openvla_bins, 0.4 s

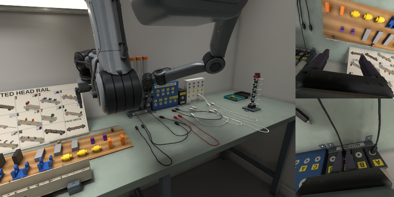R -27 47 1017, -14 74 65, -91 17 -38, 12. L -262 20 714, -5 86 52, -90 18 -39, 94. Base. Camera 428, -5 -95 -31

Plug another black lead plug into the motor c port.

128 127 127 128 128 128 72 128 128 128 128 128 128 255 128 128 128
